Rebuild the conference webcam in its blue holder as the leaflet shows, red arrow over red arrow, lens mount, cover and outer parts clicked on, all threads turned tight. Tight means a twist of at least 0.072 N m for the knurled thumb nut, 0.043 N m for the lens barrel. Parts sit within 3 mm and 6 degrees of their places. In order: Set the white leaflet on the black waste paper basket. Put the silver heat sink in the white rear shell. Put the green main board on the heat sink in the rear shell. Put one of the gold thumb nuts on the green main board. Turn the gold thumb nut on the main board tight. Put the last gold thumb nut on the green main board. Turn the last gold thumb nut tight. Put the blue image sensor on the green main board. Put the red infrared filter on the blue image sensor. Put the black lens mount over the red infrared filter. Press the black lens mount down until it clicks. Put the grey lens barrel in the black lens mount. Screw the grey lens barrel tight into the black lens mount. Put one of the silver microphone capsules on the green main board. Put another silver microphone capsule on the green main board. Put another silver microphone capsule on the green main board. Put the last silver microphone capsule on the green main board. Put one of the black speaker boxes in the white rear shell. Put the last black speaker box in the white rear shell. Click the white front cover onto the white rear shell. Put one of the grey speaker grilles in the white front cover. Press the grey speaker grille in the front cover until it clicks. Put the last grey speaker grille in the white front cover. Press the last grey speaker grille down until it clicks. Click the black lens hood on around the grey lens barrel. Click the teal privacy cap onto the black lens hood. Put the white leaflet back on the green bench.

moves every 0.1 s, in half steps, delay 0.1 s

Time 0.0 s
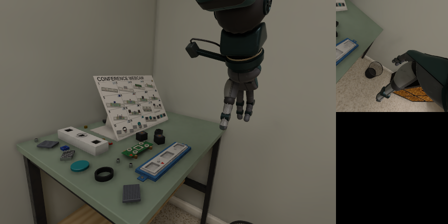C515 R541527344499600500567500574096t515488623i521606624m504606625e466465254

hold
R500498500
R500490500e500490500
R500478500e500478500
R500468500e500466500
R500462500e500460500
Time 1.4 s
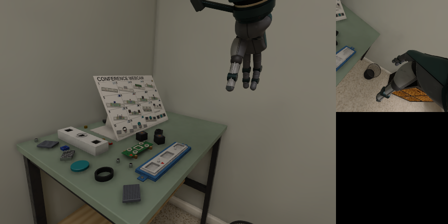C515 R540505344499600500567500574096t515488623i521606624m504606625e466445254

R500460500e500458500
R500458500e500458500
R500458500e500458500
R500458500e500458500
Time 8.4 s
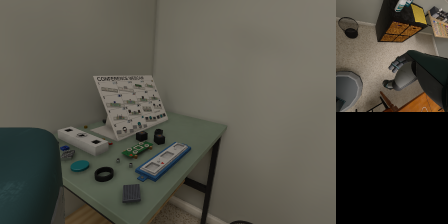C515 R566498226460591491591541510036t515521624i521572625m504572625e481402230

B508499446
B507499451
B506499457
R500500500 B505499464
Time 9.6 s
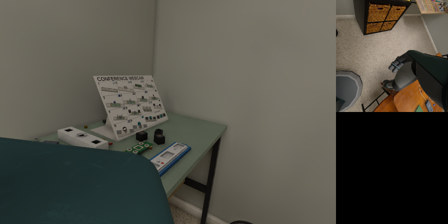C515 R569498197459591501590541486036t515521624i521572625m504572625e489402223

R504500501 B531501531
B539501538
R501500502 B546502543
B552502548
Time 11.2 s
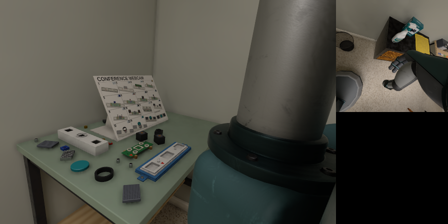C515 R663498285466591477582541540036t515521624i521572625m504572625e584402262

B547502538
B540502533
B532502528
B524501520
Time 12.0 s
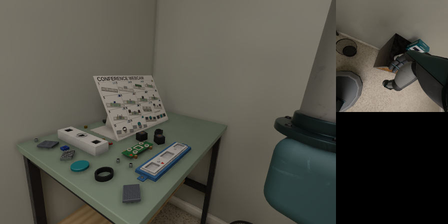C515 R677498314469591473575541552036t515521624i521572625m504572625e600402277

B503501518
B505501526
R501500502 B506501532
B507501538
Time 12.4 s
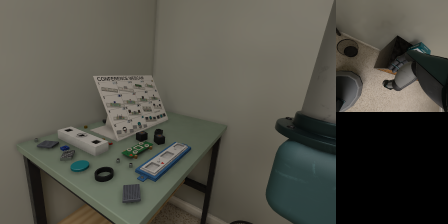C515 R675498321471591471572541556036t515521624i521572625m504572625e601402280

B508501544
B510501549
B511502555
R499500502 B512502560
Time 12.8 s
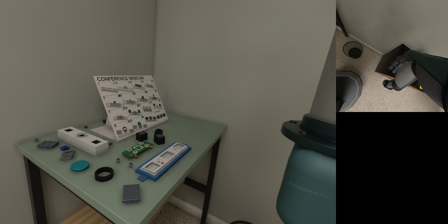C515 R670498335475591468564541565036t515521624i521572625m504572625e601402284

B513502565
B514502568
B515502572
R498500499 B515502576
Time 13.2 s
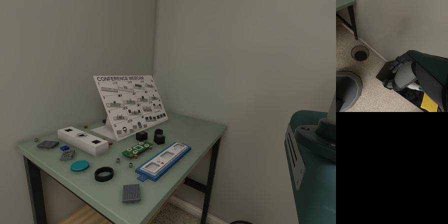C515 R658498356482591463550541576036t515521624i521572625m504572625e600402292

B515502578
B516502580
B516502581
B516502582
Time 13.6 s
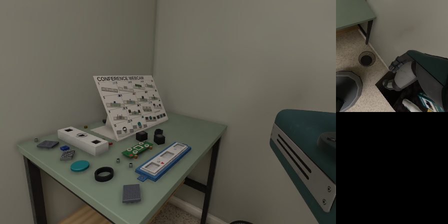C515 R635498379492591460528541587036t515521624i521572625m504572625e596402304

B516503583
B516503582
B515503579
B515503576
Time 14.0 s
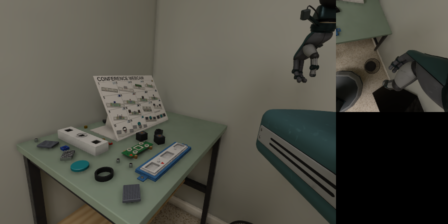C515 R612498394502591459508541591036t515521624i521572625m504572625e592402311

B514503574
B513503569
B513502566
B512502562
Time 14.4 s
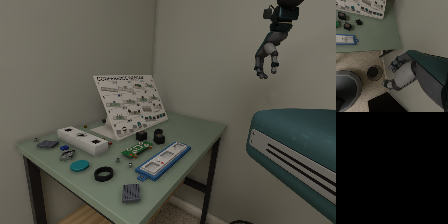C515 R585498403511591460486541590036t515521624i521572625m504572625e585402317

B511502557
B510502553
B509502546
R502500501 B508502540
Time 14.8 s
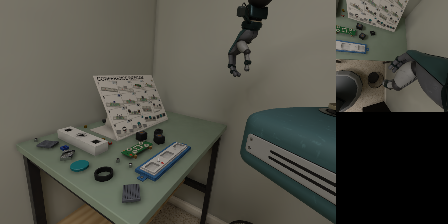C515 R564498406518591463470541586036t515521624i521572625m504572625e579402322

B506502534
B505502528
B503502521
B502502514
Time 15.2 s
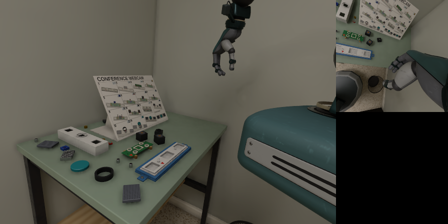C515 R551498406522591465461541582036t515521624i521572625m504572625e575402324

R502500501 B500502508
hold
hold
hold
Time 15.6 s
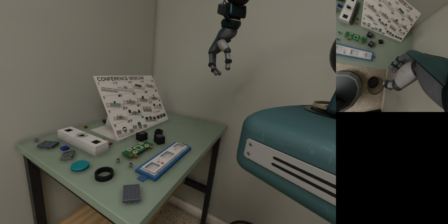C515 R548498406523591466459541582036t515521624i521572625m504572625e574402324

hold
hold
hold
hold
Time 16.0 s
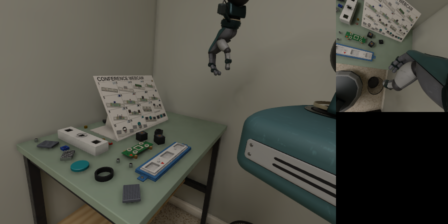C515 R548498405523591466459541581036t515521624i521572625m504572625e574402324

B500500500
hold
hold
hold
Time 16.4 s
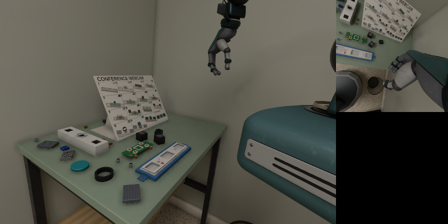C515 R548498405523591466459541581036t515521624i521572625m504572625e574402324

hold
B500500502
B500500511
B500500528
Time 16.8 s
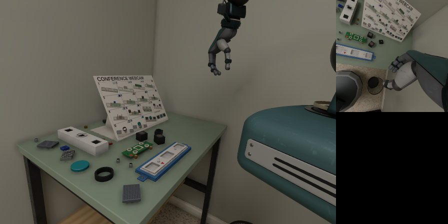C515 R548498405523591466459541581036t515521624i521572625m504572625e574402324

B500500546
R499500498 B500500558
R498500499 B499500562
B499500561
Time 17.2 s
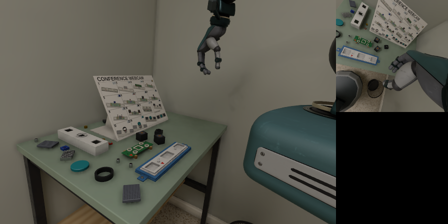C515 R533498399528591470447541575036t515521624i521572625m504572625e570402322

B500500554
B500500541
B499500522
R502500501 B503500502
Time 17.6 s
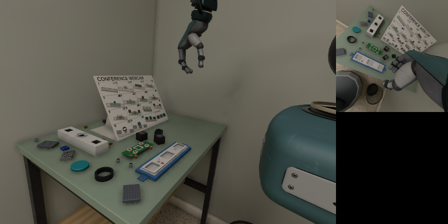C515 R520498391532591474438541567036t515521624i521572625m504572625e568402320

B515500481
B530499460
R496504507 B543497440
B550496432
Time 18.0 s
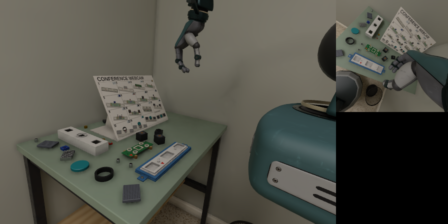C515 R518498396531591473439540568036t515521624i521572625m504572625e564402325

B550496434
B543497444
B531498459
B515498479
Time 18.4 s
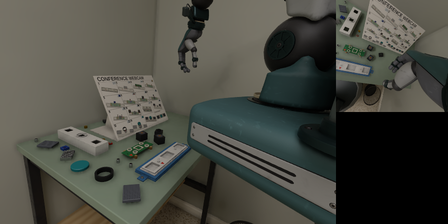C515 R521498422526591468452541578036t515521624i521572625m504572625e554402343

hold
R502496494
hold
hold
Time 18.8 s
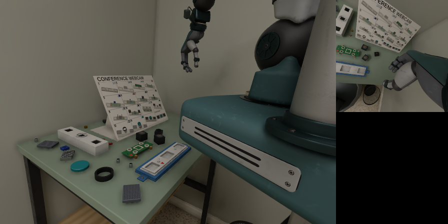C515 R524498427524591467455541580036t515521624i521572625m504572625e553402347

hold
hold
hold
hold
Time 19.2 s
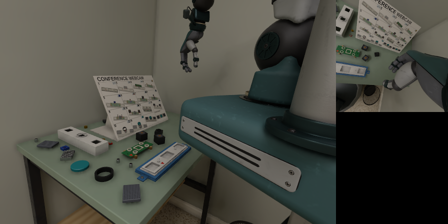C515 R523498427524591467455541580036t515521624i521572625m504572625e553402347

hold
R480502513502494501500 B500500500
R455504529504488501500
R432508544504482501500
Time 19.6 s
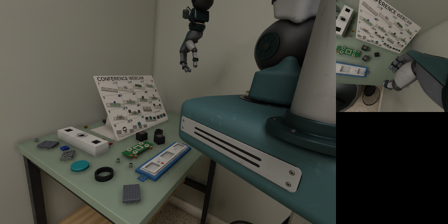C515 R522498428525591468454540579036t515521624i521572625m504572625e552402348

R418510553506478502500
R413510556508478502500
R410510557508480502500
R410508557508482502500
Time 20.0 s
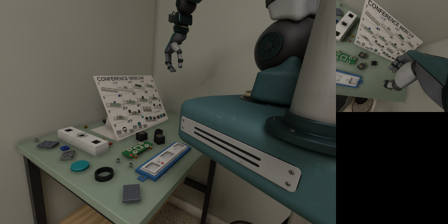C515 R504500441529593477441537572036t515521624i521572625m504572625e543407363

R410510557508482502500
R410510557508482502500
R410510557508484502500
R410510557510484503500
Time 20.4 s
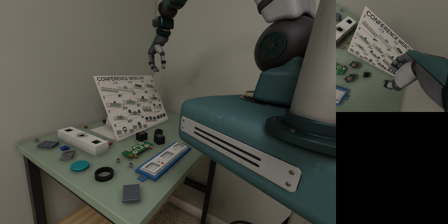C515 R485502454531594485432533565036t515521624i521572625m504572625e533415376

R410510557509486504500
R412508557510486503500
R412508557508486502500
R412510557508486502500
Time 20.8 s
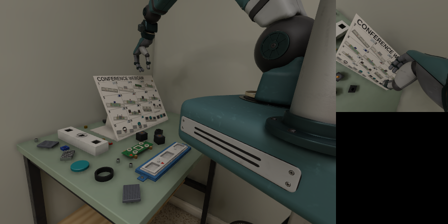C515 R466504467531595494424529559036t515521624i521572625m504572625e521428387

R413510556509488504500
R420510553509490504500
R432508546508490502500
R452506533506492502500
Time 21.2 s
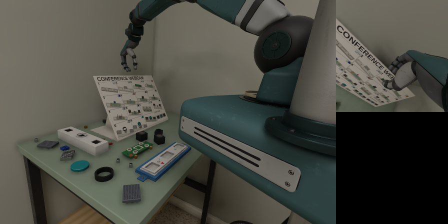C515 R450506478530595500420525554036t515521624i521572625m504572625e513442394

R470504521
hold
R495500503
hold
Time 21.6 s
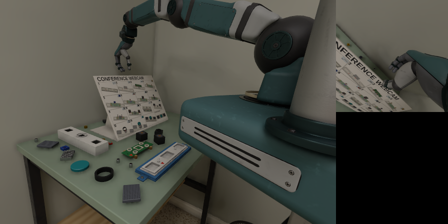C515 R443507483529596503418524552036t515521624i521572625m504572625e508457399

hold
hold
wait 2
R507512498497500497500
R512526493493500494500
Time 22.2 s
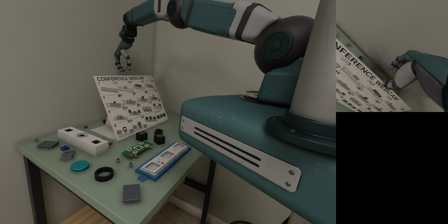C515 R443507483529596503418523552036t515521624i521572625m504572625e508457399

R518538488490500491500
R522546487487500488500
R521546489486502490500
R517540490488502491500t500504500i500496500m500496500
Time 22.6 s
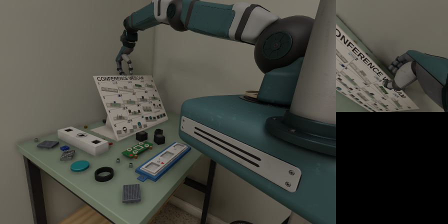C515 R447516480536593495420533549036t515521624i521572625m504572625e507462401

R513528491491502494500t500508499i500495499m500498499
R510518494495502497500t500503500i500497500m500497500
Rt501511498i500493499m500496499
Rt500499501i500500501m500499501
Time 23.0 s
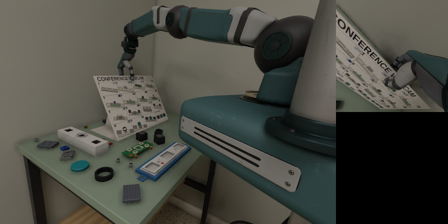C515 R450521478539591490422539548027t515527623i521568625m504570624e507464402

R500500500t500507499i500495499m500498500
Rt499499502i500498501m500497501
Rt500502501i500496501m500496501
Rt500501501i500497501m500496500
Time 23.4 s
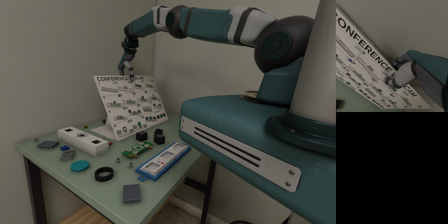C515 R450521478539591489422539548019t515531623i521564625m504567625e507464402

Rt500505500i500494500m500495500
Rt500505500i500493500m500494500
Rt500505500i500494500m500495500
Rt500505500i500493500m500494500
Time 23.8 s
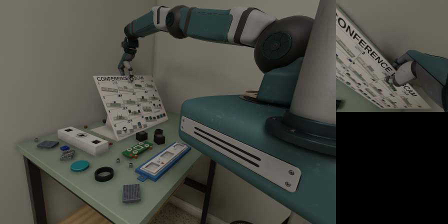C515 R450521478539591489422539548010t515534625i521558626m504561626e507464402

Rt500505500i500494500m500494500
Rt500505500i500496499m500494500
Ri500498499m500495500
Rt501515494i499487495m500496497
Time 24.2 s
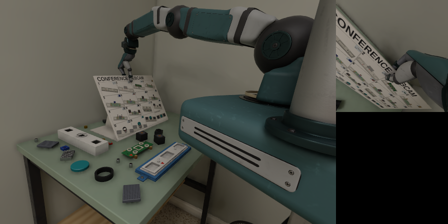C515 R450521478539591490422539548000t515538625i521553626m504554626e507464402

Rt503530486i498480491m500493495
Rt505539477i497475486m501490493
Rt505538478i497476487
R502498499498500499500t505538479i497473486m501489494
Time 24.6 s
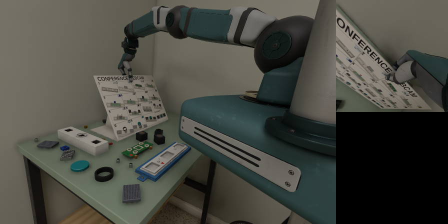C515 R450521478539591489422539548000t515540624i521551626m505553625e507464402

R512492493495500497500t505536480i497472485m500488494
R524488486491502494500
R532484482489504493500
R534480480489506493500
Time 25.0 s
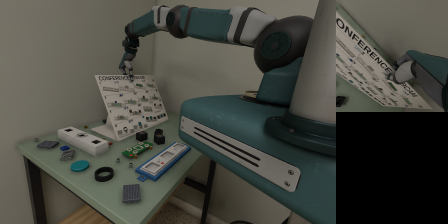C515 R452520477542590486423543548000t515540624i521551626m506552625e508463402

R525466484
R515452491497502497500
R513432497500502500500
R520420503
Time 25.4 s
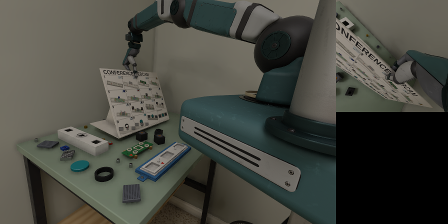C515 R458513473544588481426547548000t515540624i521551626m506552625e510456401

R546434512500506500500t506538479i497473486
R573462521498512499500
R593484523496516499500
R607492518497518497500
